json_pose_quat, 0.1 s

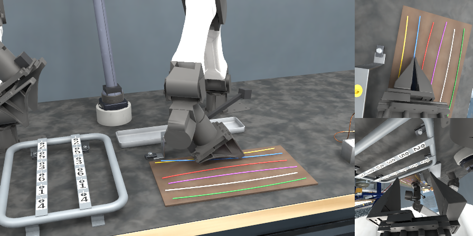R 197 -242 983, 14 56 -81, -94 35 8, 75. L 372 206 874, 7 52 -85, 99 -13 -1, 1. Camera 1214 -282 1377, -86 34 -39, 37 93 -2
{"right": {"position": [0.197, -0.242, 0.983], "rotation": [0.227, -0.535, 0.788, 0.203], "gripper": 0.075}, "left": {"position": [0.372, 0.206, 0.874], "rotation": [0.182, -0.725, -0.632, -0.204], "gripper": 0.001}}

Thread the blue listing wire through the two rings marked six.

{"right": {"position": [0.196, -0.242, 0.983]}, "left": {"position": [0.373, 0.199, 0.888], "rotation": [0.148, -0.733, -0.642, -0.170], "gripper": 0.000}}
